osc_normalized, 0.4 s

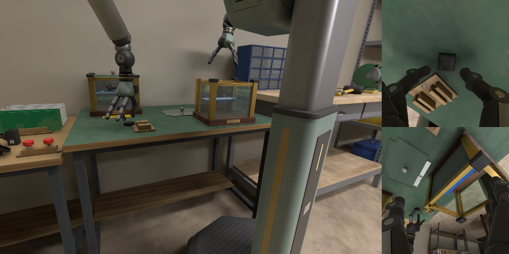R 415 -223 1074, -10 28 -95, -93 -38 -1, 126, tips 0 -75 145, 23 74 147, 0 74 147, -23 74 147. L 476 302 826, -1 1 -100, 52 -85 -1, 45, tips 0 32 145, 23 -103 129, 0 -31 147, -23 -100 131. Base. Camera -314 620 1027, 72 -62 -29, -65 -76 3

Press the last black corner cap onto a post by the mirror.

[0.000, -0.001, 0.000, 0.000, 0.000, 0.000, -1.00, 0.000, 0.000, 0.000, 0.000, 0.000, 0.000, 0.000, 0.000, 0.000, 0.000, 0.000, 0.000, 0.012, -0.006, -0.109, 0.000, 0.000, 0.015, 0.27, 0.000, 0.000, 0.000, 0.000, 0.000, 0.000, 0.000, 0.000, 0.000, 0.000, 0.000, 0.000, 0.000, 0.000, 0.000]
